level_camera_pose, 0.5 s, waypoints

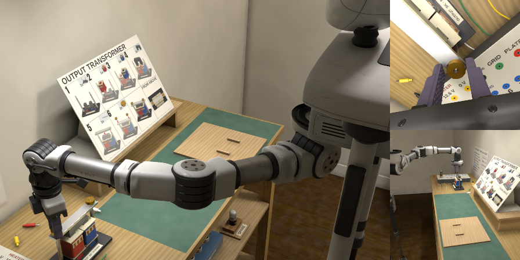R -351 870 938, 0 100 -1, 52 -1 -85, 31. Base. Camera 1016, 0 52 85, 100 0 0
R412718485500600499552499415031 B500500500

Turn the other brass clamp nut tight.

R412718485500600499600500496014
